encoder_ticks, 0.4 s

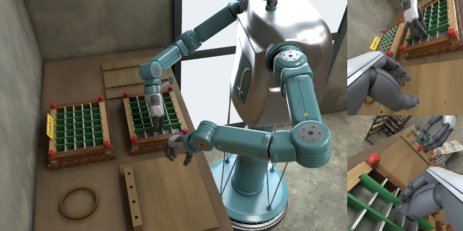R joints 59 3 -62 69 72 -65 -44, 471 102 70, 1 7 -100, -6 100 7, 1, tips 15 38 125, 21 53 126, 4 55 125. L joints 87 86 -97 119 90 -39 -14, 413 333 138, 0 0 -100, -74 68 0, 33, tips 15 -23 124, 21 -71 125, 4 -71 126. Torso joints 320. Base. Camera 507 1091 1065, -7 -72 -69, -100 10 0
2720,2078,1348,2835,2872,1313,1544,1,15,38,125,21,53,126,4,55,125,3033,3031,946,3398,3072,1600,1888,33,15,-23,124,21,-71,125,4,-71,126,320,0,0,2048

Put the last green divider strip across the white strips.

2710,2071,1345,2813,2870,1325,1525,0,15,41,124,21,51,125,4,54,125,3033,3031,946,3398,3072,1600,1887,34,15,-23,124,21,-71,125,4,-71,126,320,0,0,2048
